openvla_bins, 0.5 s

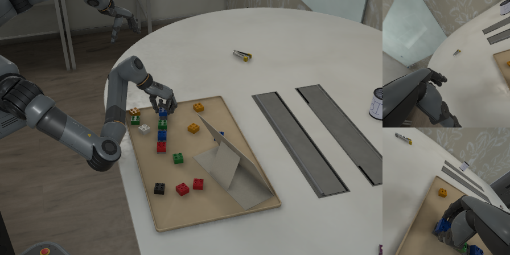R -106 -68 1905, 0 79 62, 100 -1 1, 25, tips 16 25 123, 25 66 125, 6 67 125, -13 42 56. L -254 -355 1935, 0 79 62, -68 45 -57, 96, tips 17 13 122, 29 -106 123, 6 -107 125, -18 -107 121. Camera 2225, 0 -79 -62

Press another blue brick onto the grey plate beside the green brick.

128 133 132 129 129 129 27 129 127 129 128 128 128 128 128 128 128 129 128 128 128 128 128 128 128 255 128 128 128 128 128 128 128 128 128 128 128 128
